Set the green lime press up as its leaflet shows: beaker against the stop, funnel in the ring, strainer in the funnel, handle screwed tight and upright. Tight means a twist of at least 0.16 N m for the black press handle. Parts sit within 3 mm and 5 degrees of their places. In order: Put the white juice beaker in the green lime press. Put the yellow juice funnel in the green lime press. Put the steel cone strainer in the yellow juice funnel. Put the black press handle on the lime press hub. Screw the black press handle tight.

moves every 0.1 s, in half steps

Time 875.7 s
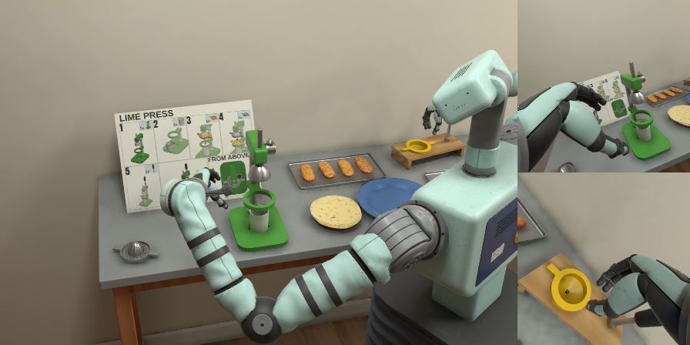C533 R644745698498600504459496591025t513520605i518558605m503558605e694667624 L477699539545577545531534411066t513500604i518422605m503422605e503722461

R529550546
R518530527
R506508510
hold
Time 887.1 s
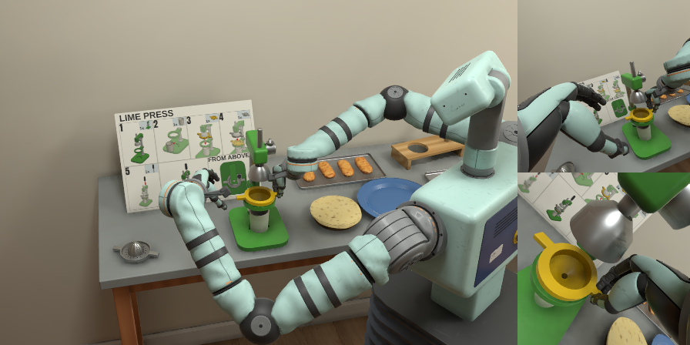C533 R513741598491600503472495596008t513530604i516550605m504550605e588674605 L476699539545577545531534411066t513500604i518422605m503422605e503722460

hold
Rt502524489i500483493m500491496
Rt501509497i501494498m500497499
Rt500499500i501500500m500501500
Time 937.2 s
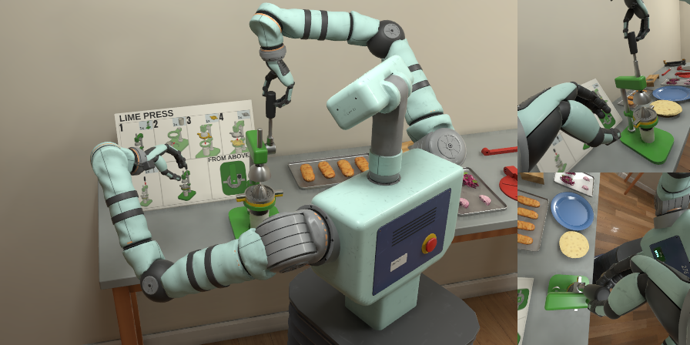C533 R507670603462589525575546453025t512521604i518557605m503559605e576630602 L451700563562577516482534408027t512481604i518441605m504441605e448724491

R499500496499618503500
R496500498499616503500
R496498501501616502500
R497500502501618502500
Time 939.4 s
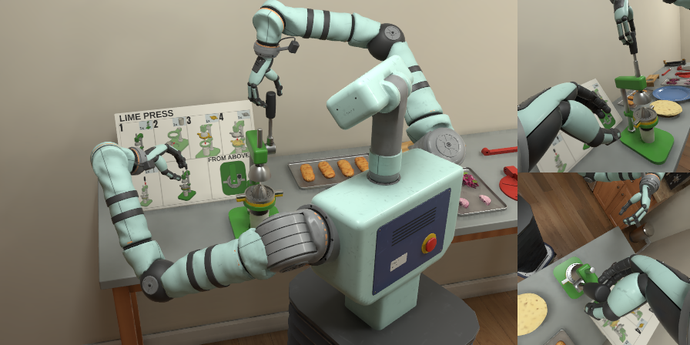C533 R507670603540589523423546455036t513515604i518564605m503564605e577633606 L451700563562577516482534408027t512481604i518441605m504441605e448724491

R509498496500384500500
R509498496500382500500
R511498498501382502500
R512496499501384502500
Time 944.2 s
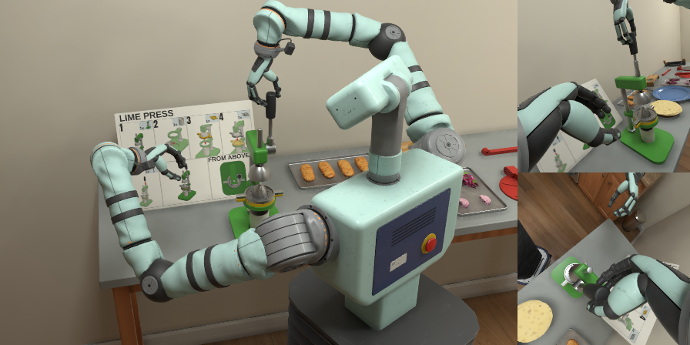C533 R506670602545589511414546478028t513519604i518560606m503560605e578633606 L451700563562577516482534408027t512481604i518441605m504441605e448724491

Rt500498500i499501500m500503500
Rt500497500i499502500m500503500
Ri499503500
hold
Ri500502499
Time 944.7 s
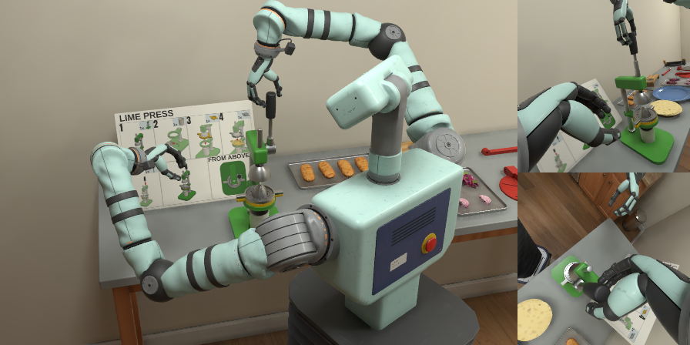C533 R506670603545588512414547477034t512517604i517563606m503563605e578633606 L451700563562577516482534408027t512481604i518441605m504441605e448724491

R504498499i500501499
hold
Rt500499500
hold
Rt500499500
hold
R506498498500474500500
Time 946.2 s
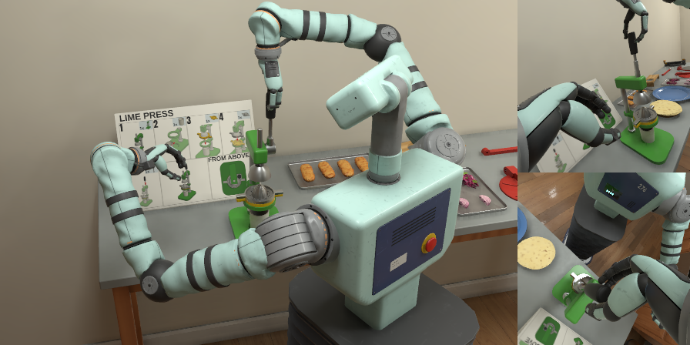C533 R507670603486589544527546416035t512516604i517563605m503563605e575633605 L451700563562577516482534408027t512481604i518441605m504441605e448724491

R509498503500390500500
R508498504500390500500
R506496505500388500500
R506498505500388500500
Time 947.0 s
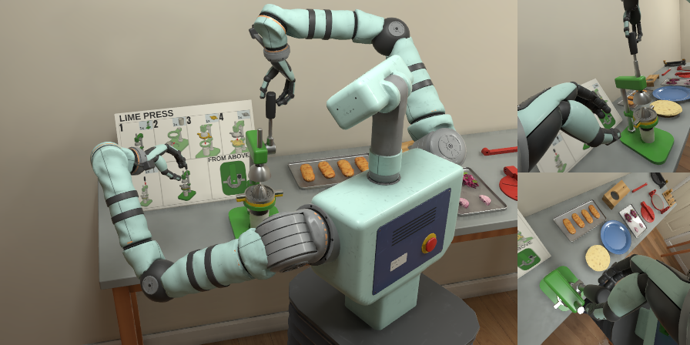C533 R507670604458589480580546537035t512516604i517563605m503563605e579628602 L451700563562577516482534408027t512481604i518441605m504441605e448724491

R499498503500390500500
R498496504505394497500
R498496501514402493500
R498496497522408493500
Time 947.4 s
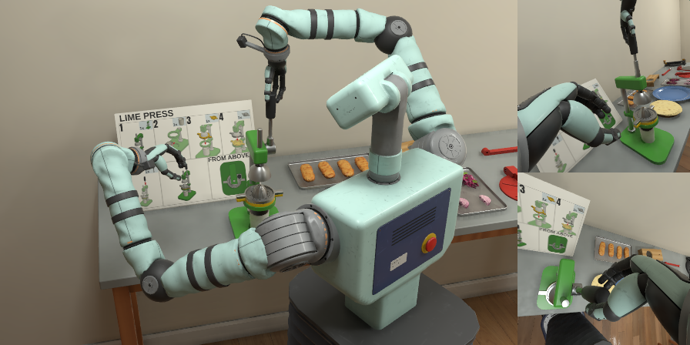C533 R507670604486592463531539586035t512516604i517563605m503563605e580627601 L451700563562577516482534408027t512481604i518441605m504441605e448724491

R498494494525410495500
R501496494526410499500
R502496496525410505500
R503496498523410509500
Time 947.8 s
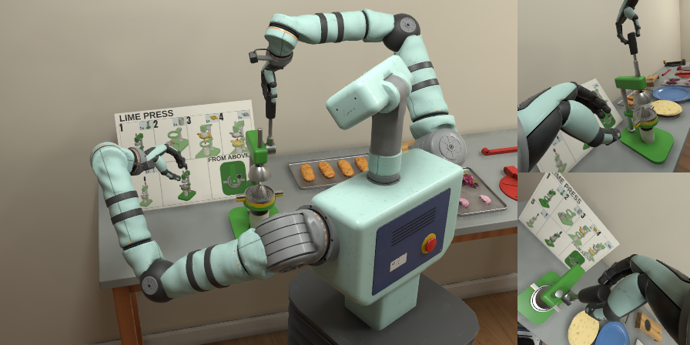C533 R506670603507598481466520592035t512516604i517563605m503563605e585626602 L451700563562577516482534408027t512481604i518441605m504441605e448724491

R505498497522410511500
R507498495520410515500
R507496495515410519500t501506500i500496500m501498500
R505496497510430518500t500502500i500498500
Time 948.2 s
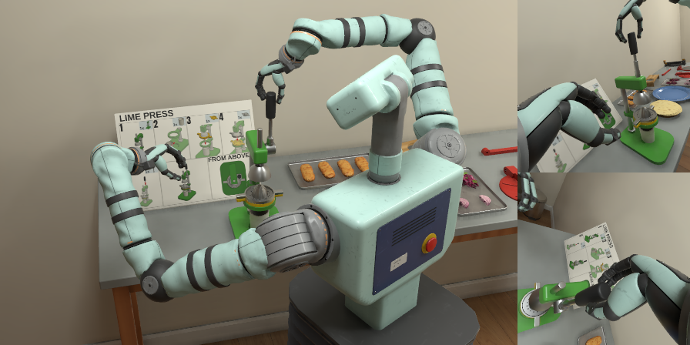C533 R507670603502600500414502552031t513518604i517561605m503562605e597631610 L451700563562577516482534408027t512481604i518441605m504441605e448724491

R504498499504468509500t500504500i500496500m500495500
Rt500503500i500496500m500495500
Rm500495500
Rt500504500i500496500m500495500
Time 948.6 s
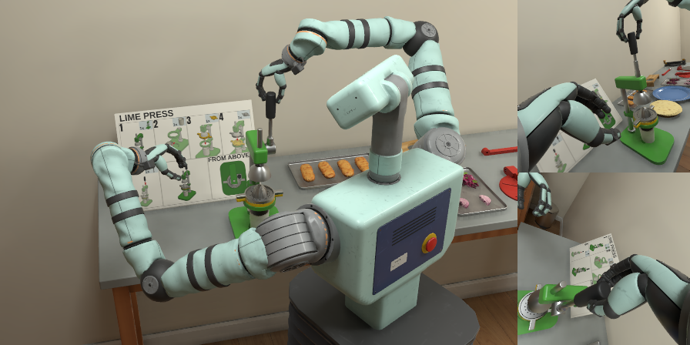C533 R507670603499600500411499545024t513521604i517558605m504557605e600634613 L451700563562577516482534408027t512481604i518441605m504441605e448724491

Ri500496500m500495500
Rt500499500i501500500m500495500
Rt500502500i500499500m500499500
Rt501511497i500493498m500498498
Rt502517495i499489497m500496498
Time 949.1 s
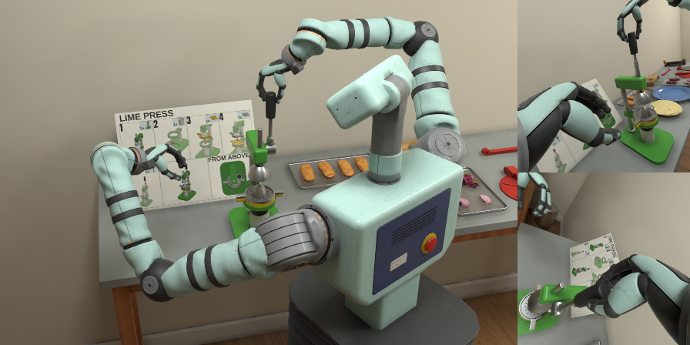C533 R507670603500600500411500545020t513522604i518556605m503554605e600634613 L451700563562577516482534408027t512481604i518441605m504441605e448724491

R504498499500514500500
R503496501500540500500
R503496501500560500500i500489497m500495498
R503496501500566500500t501515496
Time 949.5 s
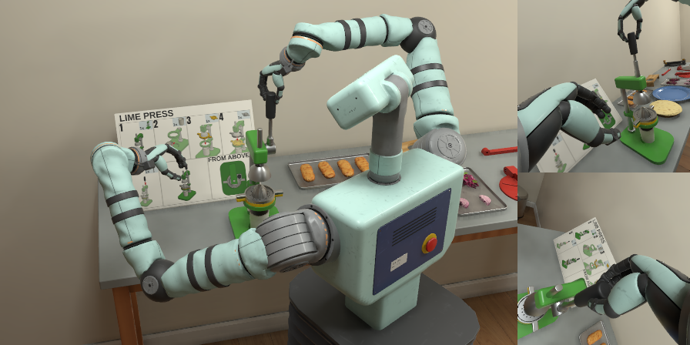C533 R507670603500600500430500572019t513523604i518556605m503553605e597630609 L451700563562577516482534408027t512481604i518441605m504441605e448724491

R503496501500566500500t501516495i500488496
R503496501502566499500t502518494
R503496501502566499500t503520493i499487496m501495498
R503496501503564501500t503522493
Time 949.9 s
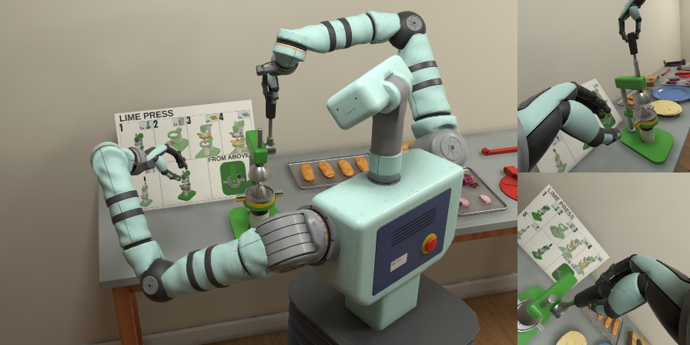C533 R507670603500600500474500596018t511523604i519555605m503552604e587624601 L451700563562577516482534408027t512481604i518441605m504441605e448724491

R502496503503564501500
R502496503500566500500t505522493
R504498502500550500500
R504496502500524500500
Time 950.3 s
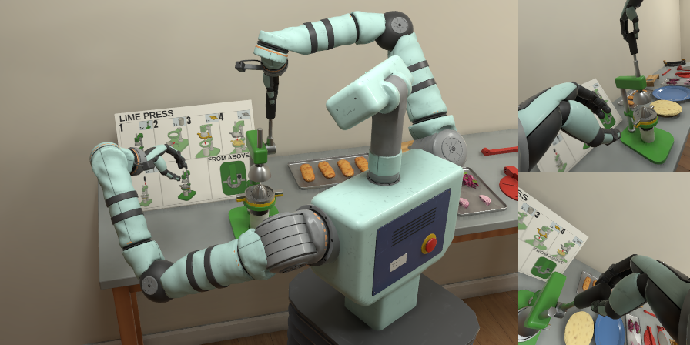C533 R507670603500600500514500599018t507523604i519553605m504553605e578621593 L450700562562577516482534408027t512481604i518441605m504441605e448724491

Rt510522493i498489496m500494498
hold
Rt512522493
R502498503500500500500
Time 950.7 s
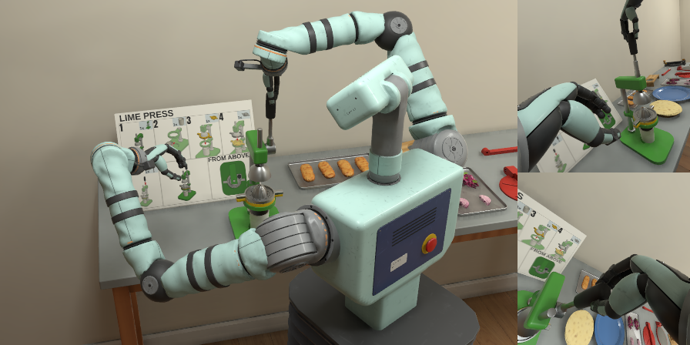C533 R507670603500600501516500599018t508523604i518553605m504552605e577621592 L451700563562577516482534408027t512481604i518441605m504441605e448724491

R502498503500504500500
R502498503500508500500
R502498503500510500500t512522492
R502498503500510500500
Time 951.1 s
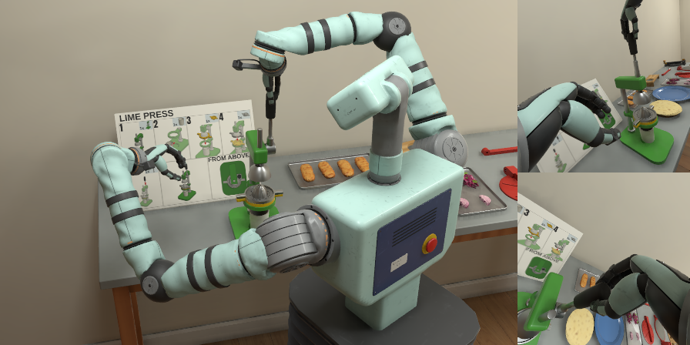C533 R507670603500600501522499598018t508523604i518553605m504552605e576621591 L451700562562577516482534408027t512481604i518441605m504441605e448724491

R502498503500508500500
R502498503500506500500t513523492m500496498
hold
hold
Rt514523492
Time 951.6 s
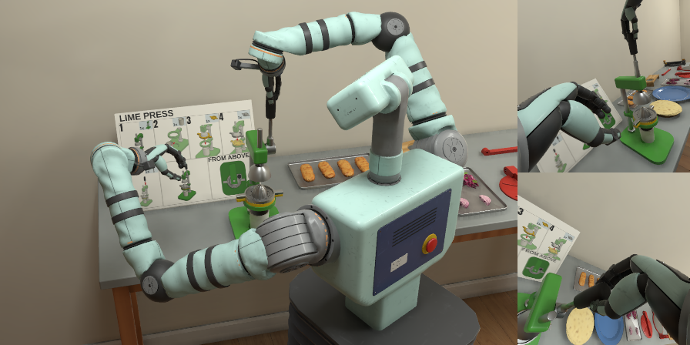C533 R507670603500600501526499597018t508523604i518553605m504552604e575621590 L451700563562577516482534408027t512481604i518441605m504441605e448724491

hold
hold
R502498506497486499500
R501498509497472499500
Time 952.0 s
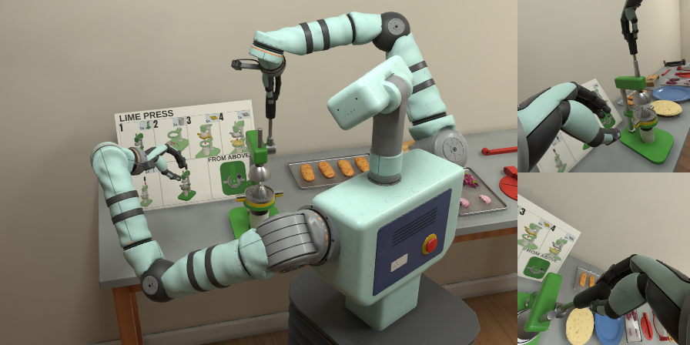C533 R507670603500600501522499598018t510522604i518554605m503552604e576621591 L451700562562577516482534408027t512481604i518441605m504441605e448724491

R501498509500468500500
R500498507500470500500t510518494i499491497m500498499
R499498506500480500500t502506499i500497499m500499500
R499498506500490500500t497500500i501500500m500501500
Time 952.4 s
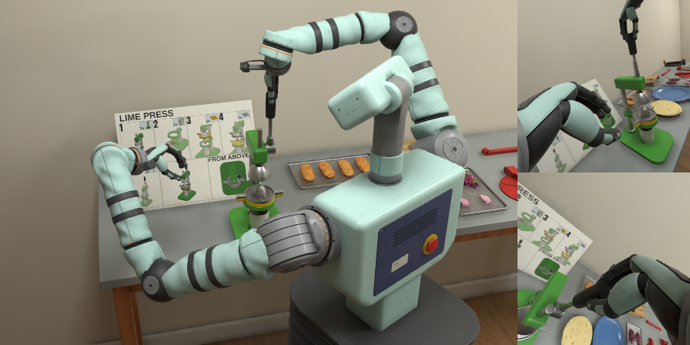C533 R507670604500600501502499600019t513520605i518554605m503551604e580622594 L451700562562577516482534408027t512481604i518441605m504441605e448724491

R499498503500494500500t497500499i500502500m500503500
Rt499501499i500503500m500504500
R504498502500496500500t500501499i500504500m500504500
R506494501t501498500i500506501m500507501
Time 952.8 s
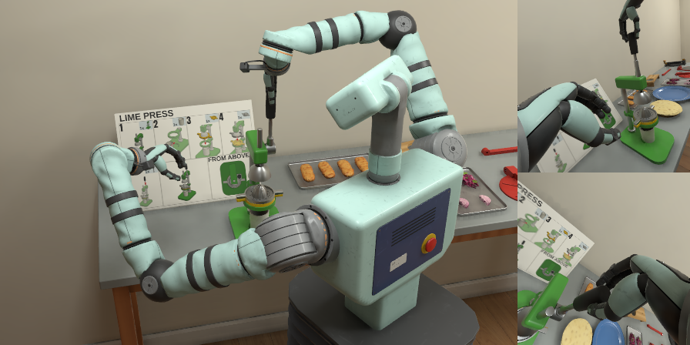C533 R506670604500600501500499600026t509516604i518556605m503554604e581621595 L450700563562577516482534408027t512481604i518441605m504441605e448724491

R506472498498496501500t503493500i500511501m500512501
R507452500t504493500m500511501
R522450500t503495500
R541458503t501499500
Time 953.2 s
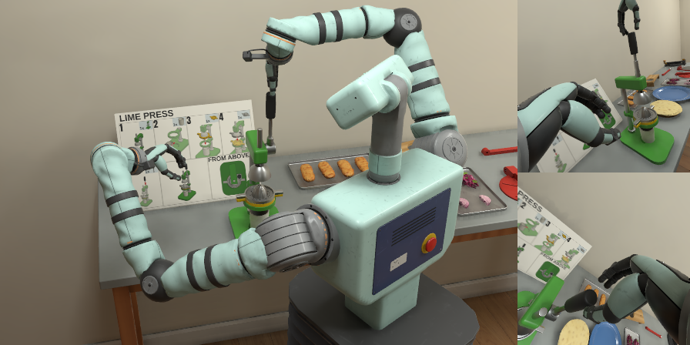C533 R508662604499600500498500600044t513510604i518566606m503566605e584619593 L451700563562577516482534408027t512481604i518441605m504441605e448724491

R564474509
R583488511m500501500
R590494511
R588496512t500501500
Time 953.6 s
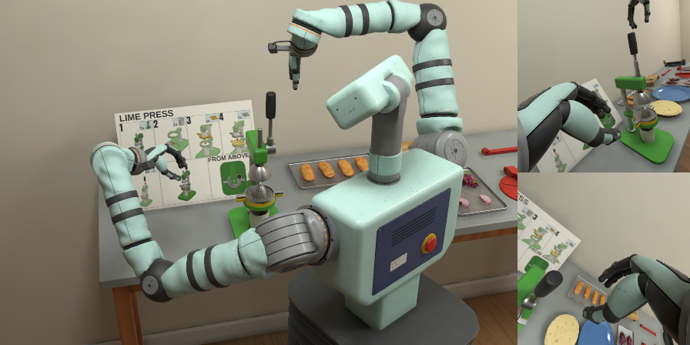C533 R524659606499600501498499600044t513510604i518567606m503567605e600617595 L451700563562577516482534408027t512481604i518441605m504441605e448724491

R572496509
R552498505
R528498502
R510498500
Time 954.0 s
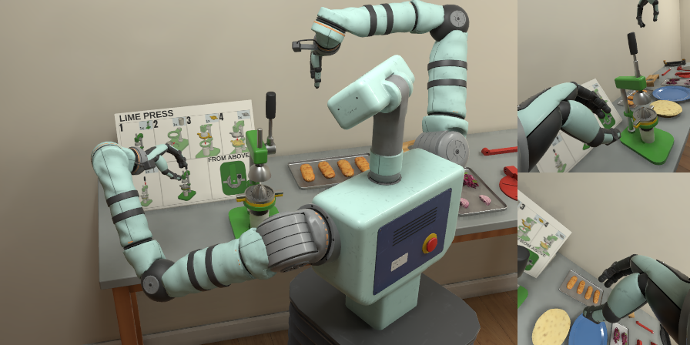C533 R536659608499600500498499600044t513511604i518567606m503568605e611618597 L451700563562577516482534408027t512481604i518441605m504441605e448724491

hold
hold
hold
hold
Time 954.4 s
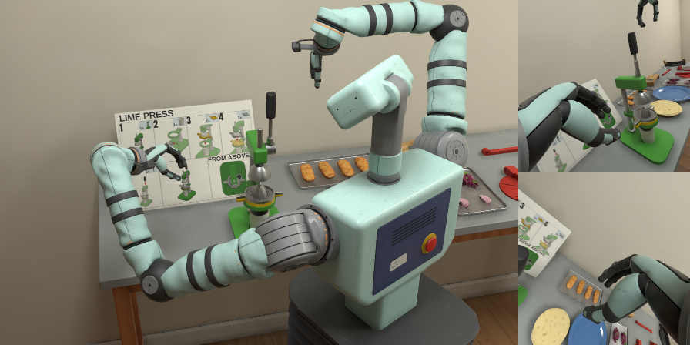C533 R535659608499600500498500600044t513511604i518567606m503568605e611618597 L451700563562577516482534408027t512481604i518441605m504441605e448724491

hold
hold
hold
hold
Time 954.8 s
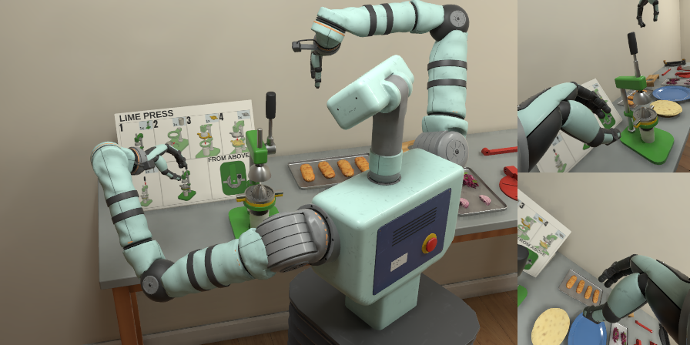C533 R535659608499600500498500600044t513511604i518567606m503568605e611618596 L451700563562577516482534408027t512481604i518441605m504441605e448724491

hold
hold
hold
hold
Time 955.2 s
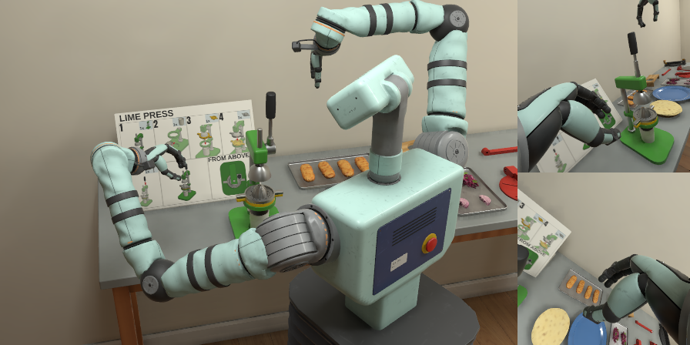C533 R535659608499600500498500600044t513511604i518567606m503568605e611618596 L451700563562577516482534408027t512481604i518441605m504441605e448724491

done
